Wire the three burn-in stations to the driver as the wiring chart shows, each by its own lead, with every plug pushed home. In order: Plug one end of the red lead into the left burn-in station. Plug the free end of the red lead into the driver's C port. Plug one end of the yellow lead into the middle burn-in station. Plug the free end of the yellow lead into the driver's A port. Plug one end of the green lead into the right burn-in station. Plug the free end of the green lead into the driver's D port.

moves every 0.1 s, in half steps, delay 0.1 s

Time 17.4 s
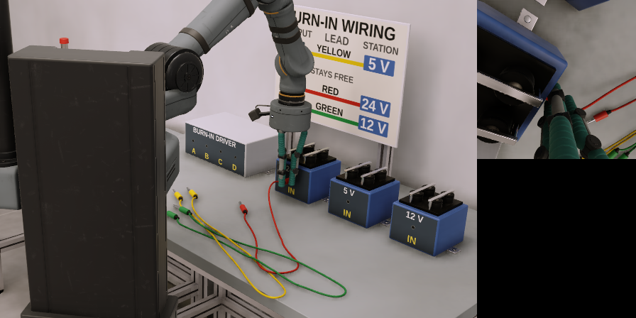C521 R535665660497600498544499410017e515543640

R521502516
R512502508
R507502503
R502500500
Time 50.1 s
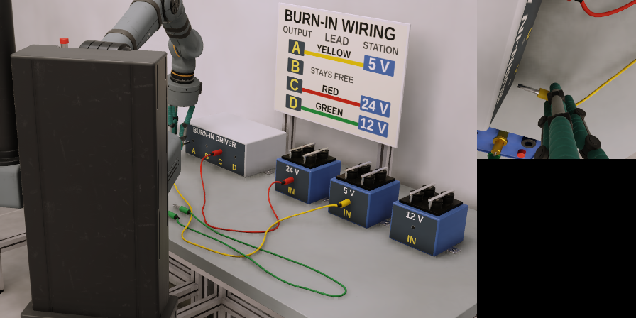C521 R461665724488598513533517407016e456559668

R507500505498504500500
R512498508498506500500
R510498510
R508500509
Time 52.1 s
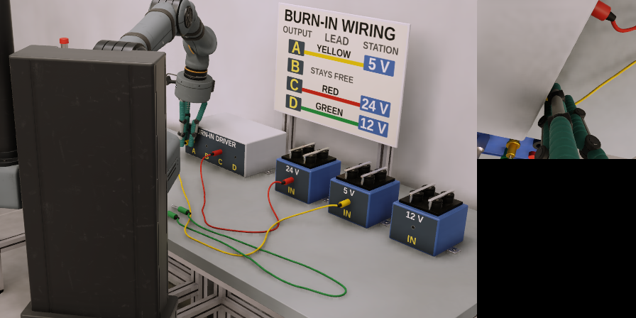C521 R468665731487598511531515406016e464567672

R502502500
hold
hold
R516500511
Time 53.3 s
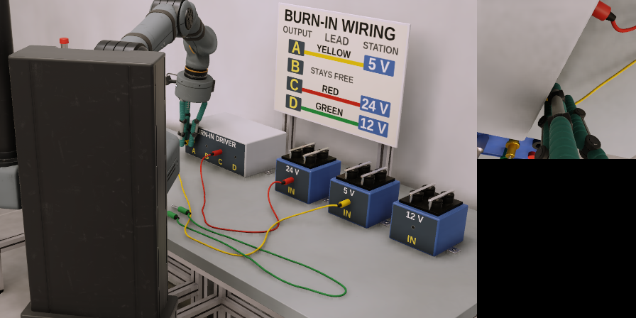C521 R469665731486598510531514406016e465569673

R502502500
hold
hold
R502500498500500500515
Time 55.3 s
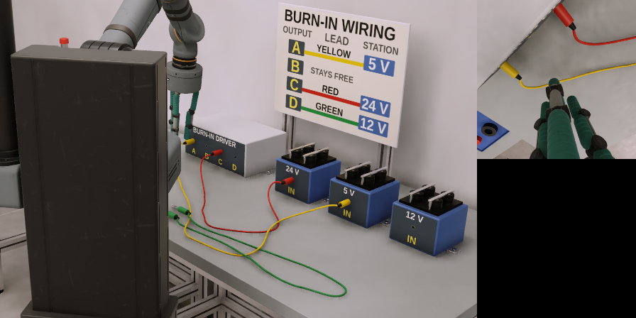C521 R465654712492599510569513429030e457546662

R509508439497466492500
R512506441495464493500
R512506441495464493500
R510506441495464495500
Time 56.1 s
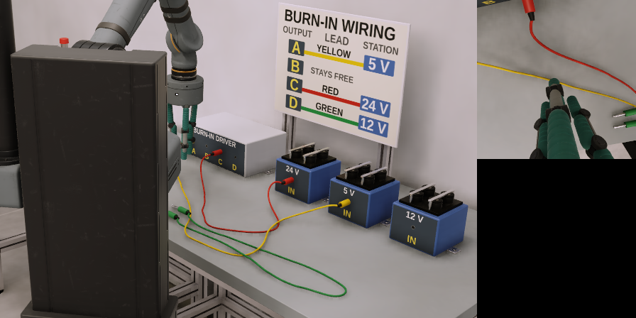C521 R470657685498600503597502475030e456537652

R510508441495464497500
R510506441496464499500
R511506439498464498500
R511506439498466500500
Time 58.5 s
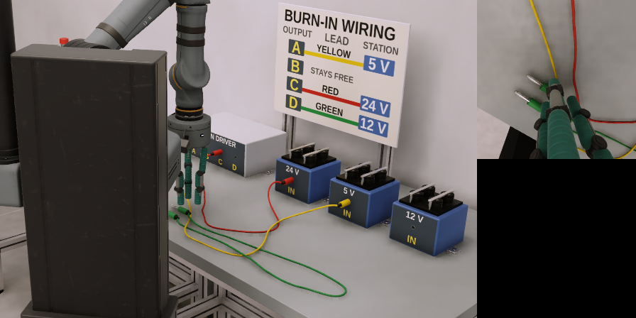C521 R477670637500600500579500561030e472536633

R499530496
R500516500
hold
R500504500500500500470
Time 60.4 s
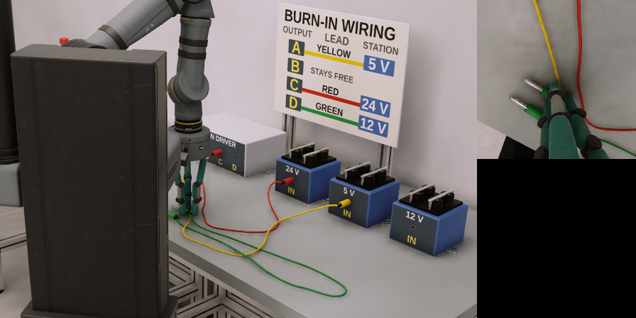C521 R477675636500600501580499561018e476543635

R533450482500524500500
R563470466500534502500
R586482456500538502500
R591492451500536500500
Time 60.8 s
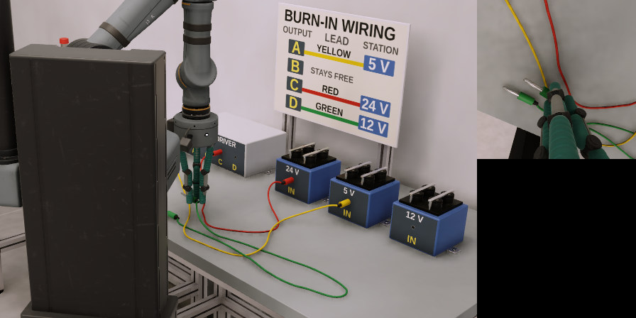C521 R484665632500600500589500546018e476534627

R590496449500536500500
R592496449500538500500
R592496449498536498500
R592496449498536498500
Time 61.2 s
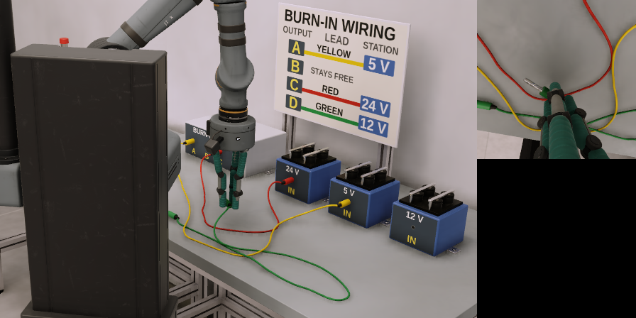C521 R504664621499600501598501519018e491533617

R593494451500538498500
R593494451500538498500
R593496451500536500500
R593496451500536500500
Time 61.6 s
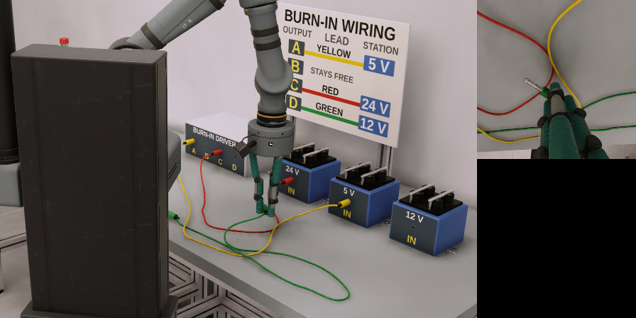C521 R524662610500600500599500490018e503535608

R593494451500536498500
R591494451500536498500
R591494451500536498500
R593496451500536498500
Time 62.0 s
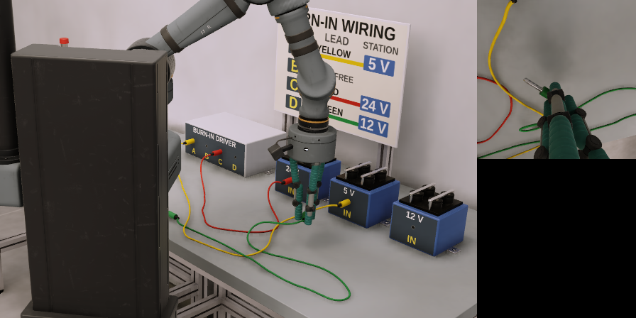C521 R545661599499600500593501462018e515538601

R593496451500536498500
R593496451500536498500e528552475
R593496451501538496500e531552470
R588496456499538496500e548542471
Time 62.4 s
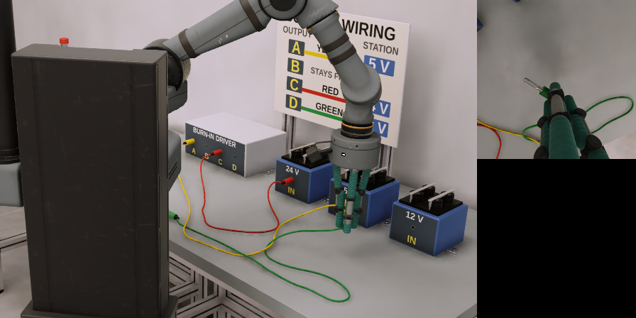C521 R566660588498600500578501438018e525546594

R588506470500536498500e551542479
R581516487500532498500e550542487
R559526510499524496500
R539522525499516496500
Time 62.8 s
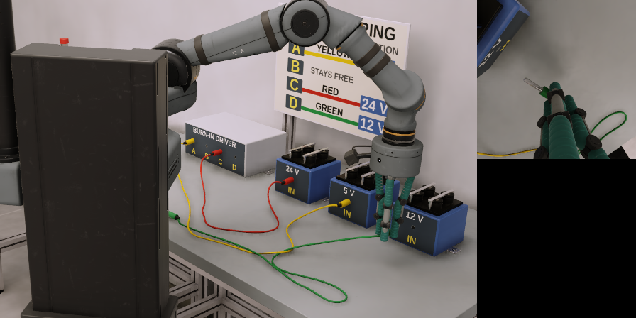C521 R584661581498600500558501419018e537556589

R518514521
R505506507
hold
R500500500502500500500
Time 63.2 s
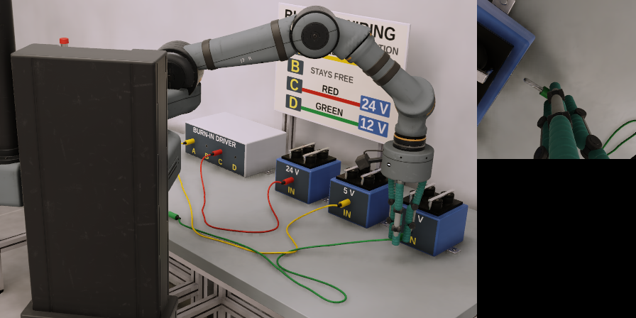C521 R590665585500600499552499415018e540561590

hold
hold
R502498514
R507498525
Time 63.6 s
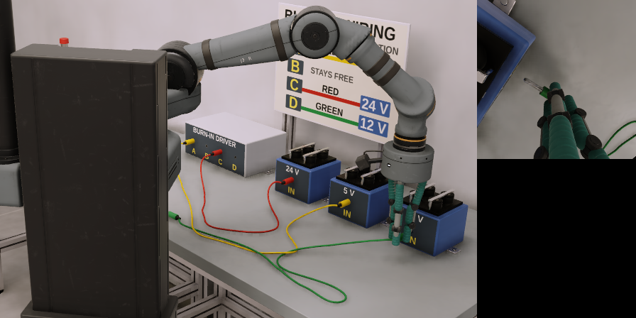C521 R590665585500600500552500415018e540561590

R508498523
R510500512
R512500508
R512500510
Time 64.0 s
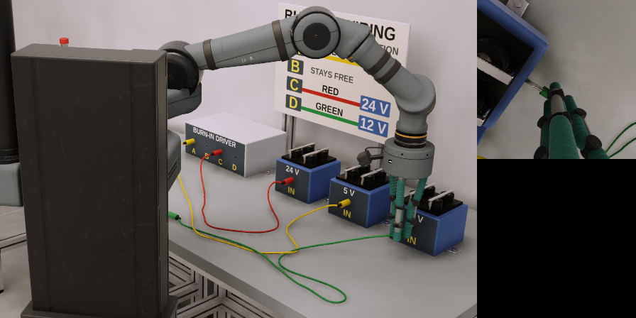C521 R592664589500600500552500415018e541561592

R519500517
R527500524
R526502522
R526502520
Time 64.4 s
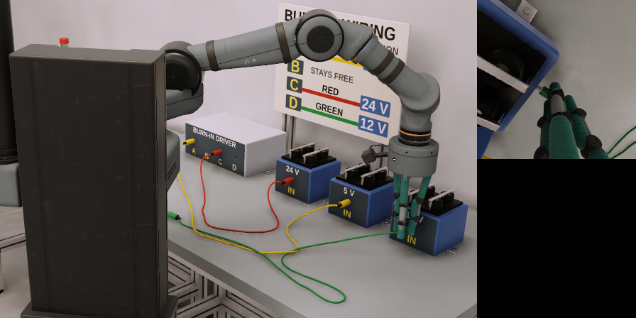C521 R595664592500600500552500415019e543563594

R531502525
R534502529
R529502523
R529502525501500494500
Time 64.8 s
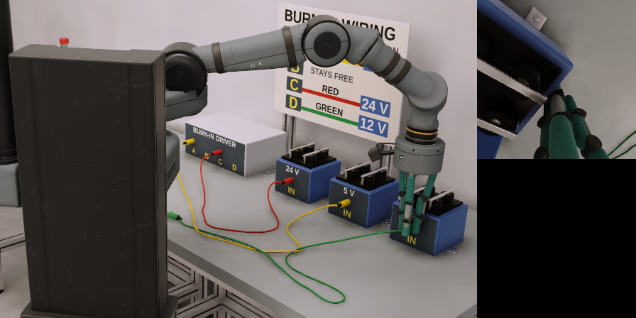C521 R597664594497600500553501415019e547566594

R531502525
R529502523
R521502516
R512502510
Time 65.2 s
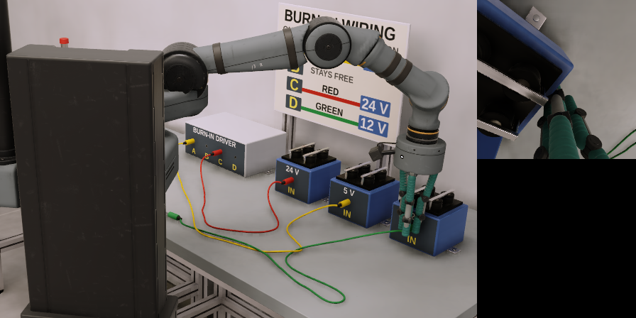C521 R597664594497600499553501415019e547567594

R507502503
R502500500
R500500500
hold
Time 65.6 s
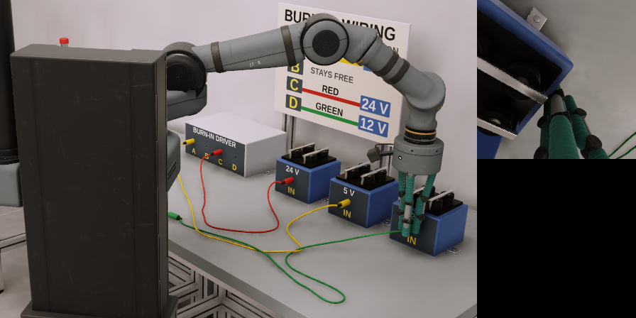C521 R597664594500600500553500415019e545565595

hold
R500500498500500500515
R500500498500500500511
R500500498
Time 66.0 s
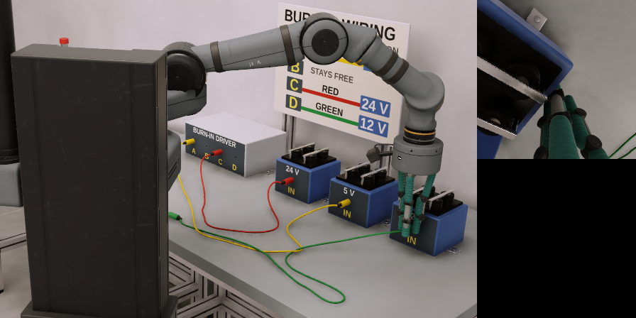C521 R597664594500600500553500415020e545565595

hold
hold
hold
R500500500
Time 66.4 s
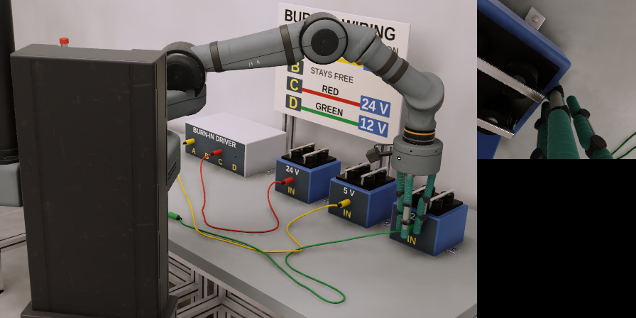C521 R597664594500600500553500415029e545564594

R500498500
R497486496
R495466493500498500500
R477454486500490500500
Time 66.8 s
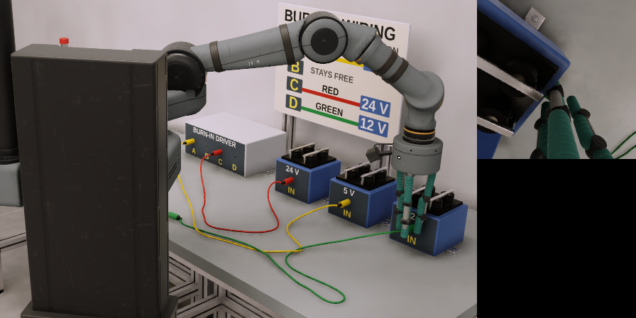C521 R597663593500600500553500415030e544563594

R455452476500478500500
R436464483500468502500
R421484504498464502500
R413500524498464502500
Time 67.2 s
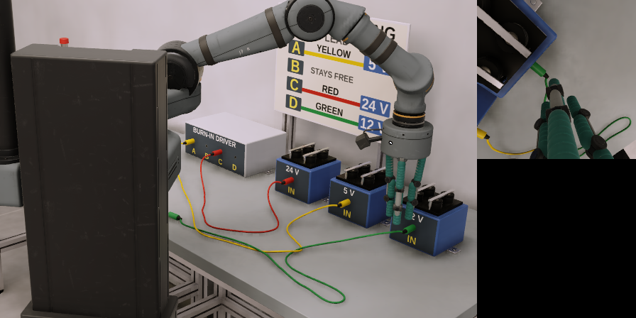C521 R588653589501600500565500424030e536552593

R409506535498464502500
R407506537498464502500
R407506537498464502500
R409508537500464502500e439476525
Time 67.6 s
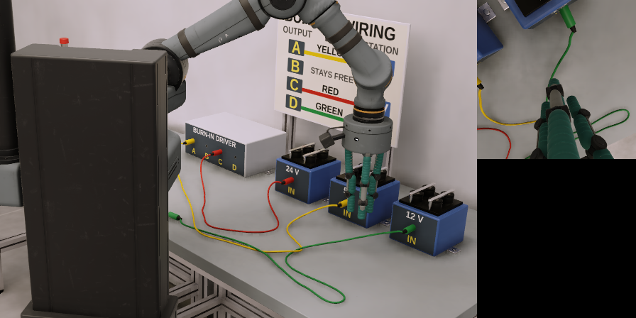C521 R568654596501600500583499445030e523543599

R407508537500464502500e441482525
R407506537498464502500
R407508537498464502500
R409510537500464502500
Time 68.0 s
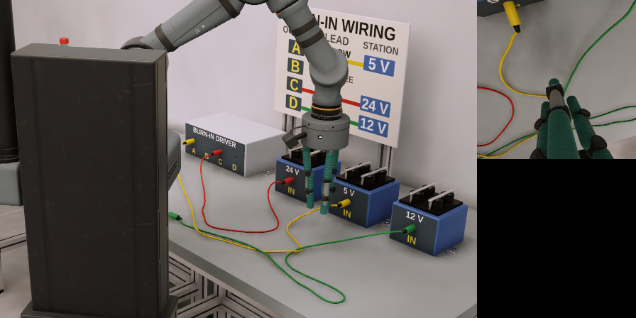C521 R548655604501600500595499470030e509537604

R411506536500466502500
R407506537498466502500
R409506537498464502500
R409508537500464502500
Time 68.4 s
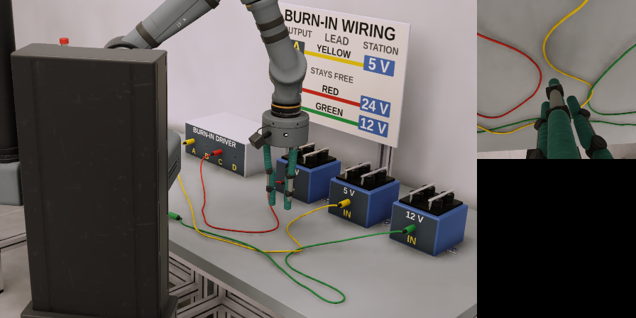C521 R527657612501600500600499497030e497533609

R411508536500464502500
R407508537500464502500
R407506537500464502500
R409506537500464502500e443498524
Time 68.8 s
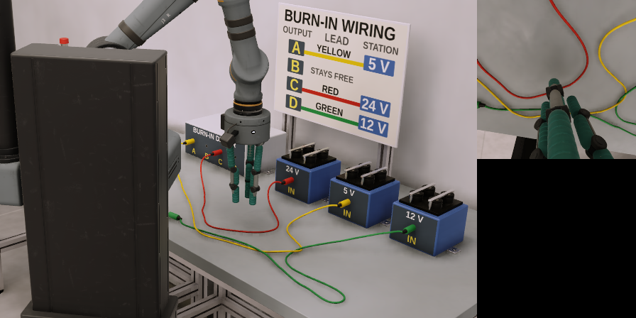C521 R507659620501600500597499525030e486531615

R409508537498464500500e432504527
R407508535500466500500e429504523
R409508535500466502500e430506519
R419506533500468502500e434508516
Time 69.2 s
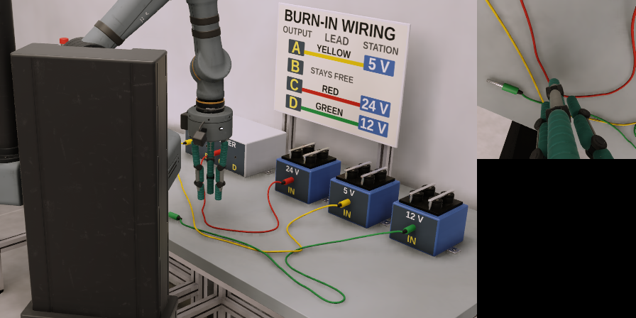C521 R487661628501600500586499551030e472531621

R434504528500474500500e444508514
R456504518500482500500e463502511
R481502507e487502504
hold
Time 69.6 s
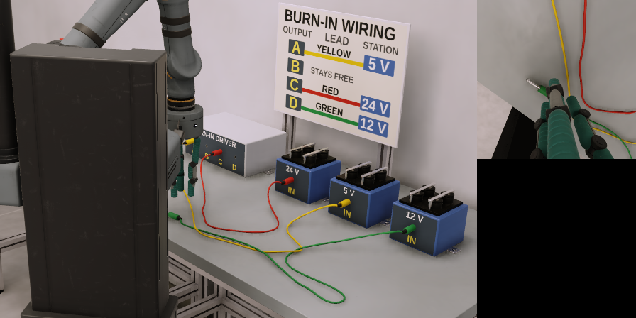C521 R472662634501600500574499567030e459532624

hold
hold
R499516486
R499534472500502502500
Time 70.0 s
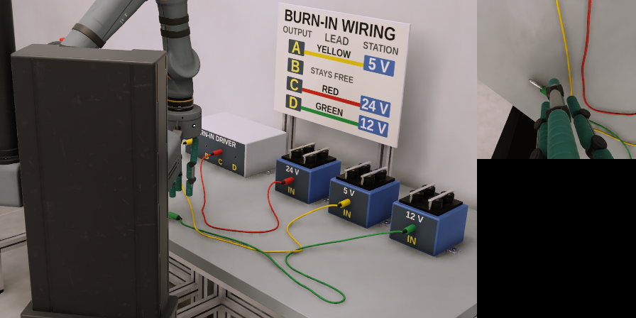C521 R472662634501600500574500567030e459532624

R500546467
R501548473500502500500
R499542486
R497532496
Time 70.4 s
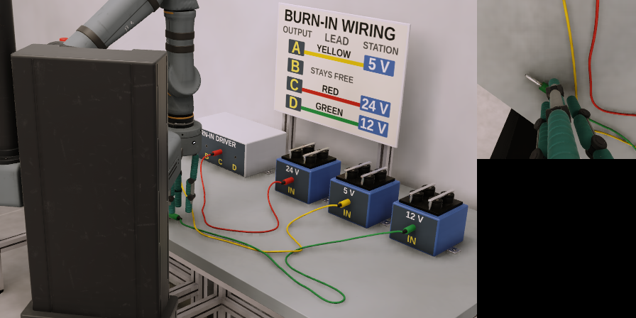C521 R472671628500600500575500566030e466539624

R500516500
R500504500
hold
hold
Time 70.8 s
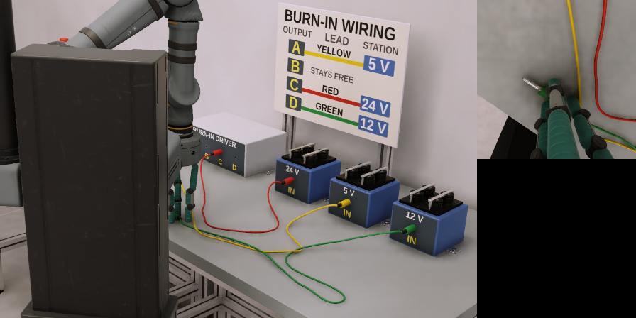C521 R472676628500600500575500566030e469543625

R500502500500500500470
hold
hold
hold
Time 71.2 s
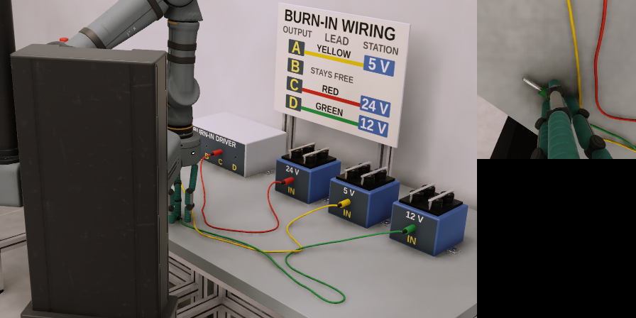C521 R472676628500600500575500566023e469543625

hold
hold
hold
hold
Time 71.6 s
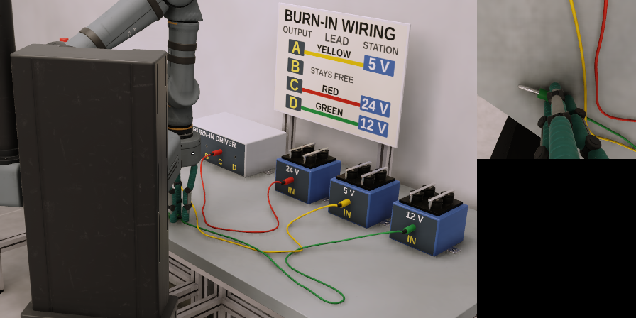C521 R472676628500600500575500566017e469544625

hold
hold
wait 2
R500476500500506500500
R500454502500514500500
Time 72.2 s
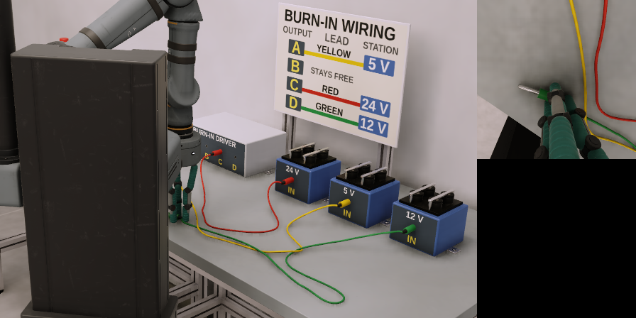C521 R472675628500600500575500566017e469544625

R501456508500526500500
R505468515500534500500
R507478527500536500500e480484500
R509486537498536500500e472498505
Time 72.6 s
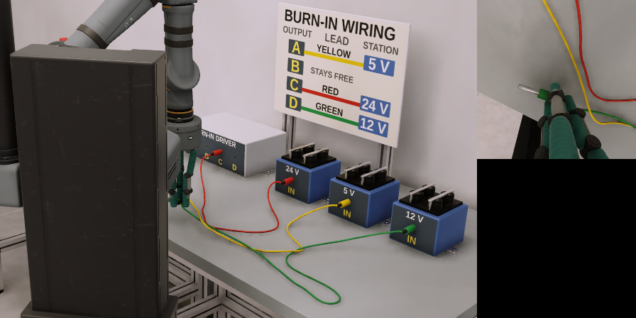C521 R472666630500600500588500548017e465535624

R507490541500536500500
R510494545502536500500
R513498549502536500500
R513496549500536500500
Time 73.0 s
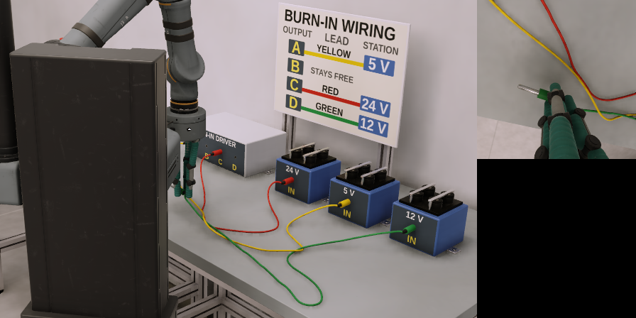C521 R474664640500600500597500523016e461535627

R510496547500536500500
R510494547502538500500
R510494547502536500500
R510496547502536500500
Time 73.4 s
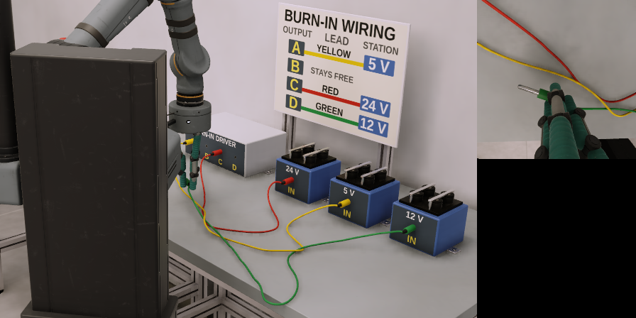C521 R477663650500600499600500494016e460536632

R510496547502536500500
R510496545502536500500
R510496545502536500500
R510496547502536500500
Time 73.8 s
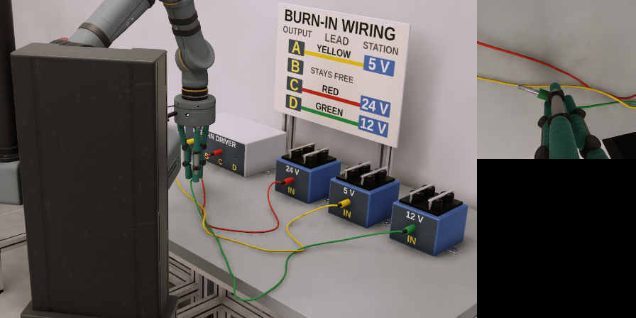C521 R479662660500600500594500466016e460538637

R512496547500536500500
R512494547500536500500
R510496547502536500500
R510496545502536500500
